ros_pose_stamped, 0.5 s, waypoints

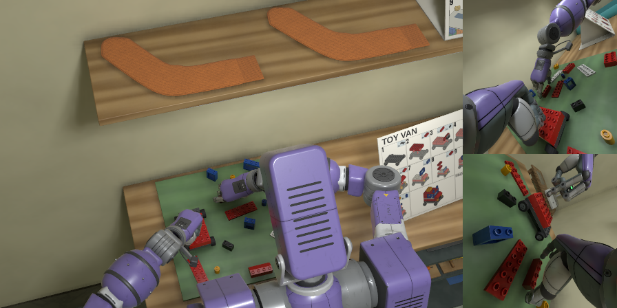R 571 46 815, 50 4 -86, -5 100 1, 50, tips 15 3 124, 15 91 126, 6 44 73, -10 40 66. L 439 181 872, 19 -15 -97, -75 62 -24, 0, tips 21 -44 80, 17 -47 124, 6 -44 74, -10 -40 66. Base. Camera -371 313 2361, 57 -16 -81, -28 -96 0
right_pose: {position: {x: 0.5715, y: 0.0461, z: 0.8152}, orientation: {x: -0.024, y: 0.965, z: 0.013, w: 0.261}}
right_gripper: {position: 0.0500}
right_thumb: {thumb_x: 0.0151, thumb_y: 0.0025, thumb_z: 0.1244}
right_index: {index_x: 0.0152, index_y: 0.0914, index_z: 0.1255}
right_middle: {middle_x: 0.0064, middle_y: 0.0437, middle_z: 0.0735}
right_ring: {ring_x: -0.0099, ring_y: 0.0403, ring_z: 0.0657}
left_pose: {position: {x: 0.4394, y: 0.1810, z: 0.8719}, orientation: {x: -0.424, y: 0.897, z: -0.109, w: 0.053}}
left_gripper: {position: 0.0000}
left_thumb: {thumb_x: 0.0211, thumb_y: -0.0440, thumb_z: 0.0803}
left_index: {index_x: 0.0174, index_y: -0.0466, index_z: 0.1241}
left_middle: {middle_x: 0.0061, middle_y: -0.0438, middle_z: 0.0744}
left_ring: {ring_x: -0.0101, ring_y: -0.0404, ring_z: 0.0661}
base: {forward: 0.0000, left: 0.0000, turn_left: 0.000}

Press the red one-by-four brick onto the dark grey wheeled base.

right_pose: {position: {x: 0.5735, y: 0.0462, z: 0.8286}, orientation: {x: -0.022, y: 0.995, z: 0.007, w: 0.099}}
right_gripper: {position: 0.0508}
right_thumb: {thumb_x: 0.0153, thumb_y: 0.0028, thumb_z: 0.1244}
right_index: {index_x: 0.0152, index_y: 0.0917, index_z: 0.1255}
right_middle: {middle_x: 0.0064, middle_y: 0.0437, middle_z: 0.0736}
right_ring: {ring_x: -0.0099, ring_y: 0.0403, ring_z: 0.0661}
left_pose: {position: {x: 0.4377, y: 0.1779, z: 0.8689}, orientation: {x: -0.423, y: 0.898, z: -0.111, w: 0.053}}
left_thumb: {thumb_x: 0.0210, thumb_y: -0.0441, thumb_z: 0.0804}
left_index: {index_x: 0.0170, index_y: -0.0479, index_z: 0.1245}
left_middle: {middle_x: 0.0057, middle_y: -0.0431, middle_z: 0.0748}
left_ring: {ring_x: -0.0102, ring_y: -0.0404, ring_z: 0.0660}
